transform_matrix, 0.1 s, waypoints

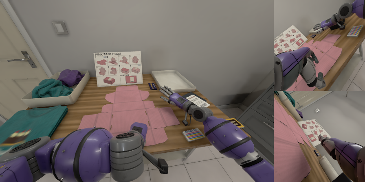R 631 -292 31, 69 2 -73, 62 50 60, 30, tips 56 104 74, 27 143 97, 5 153 102, -18 145 97. L 378 -54 54, 6 -2 -100, -94 34 -7, 21, tips 16 -21 106, 17 -72 108, 6 -43 75, -10 -40 66. Base. Camera 192 -12 463, 80 -11 -59, -13 -99 0
right matrix: -0.372 0.624 0.688 0.631 0.867 0.498 0.017 -0.292 -0.332 0.602 -0.726 0.031; gripper: 0.030; thumb: 0.056 0.104 0.074; index: 0.027 0.143 0.097; middle: 0.005 0.153 0.102; ring: -0.018 0.145 0.097
left matrix: -0.337 -0.939 0.064 0.378 -0.941 0.336 -0.022 -0.054 -0.001 -0.067 -0.998 0.054; gripper: 0.021; thumb: 0.016 -0.021 0.106; index: 0.017 -0.072 0.108; middle: 0.006 -0.043 0.075; ring: -0.010 -0.040 0.066
base: 0.000 0.000 0.000

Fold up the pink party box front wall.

right matrix: -0.718 0.569 0.401 0.634 0.654 0.749 0.107 -0.216 -0.239 0.339 -0.910 0.007; gripper: 0.029; middle: 0.004 0.153 0.102; ring: -0.018 0.146 0.096
left matrix: -0.337 -0.939 0.063 0.379 -0.941 0.337 -0.022 -0.054 0.000 -0.067 -0.998 0.054; gripper: 0.022; thumb: 0.017 -0.021 0.106; index: 0.017 -0.073 0.108; middle: 0.006 -0.044 0.075; ring: -0.010 -0.041 0.066
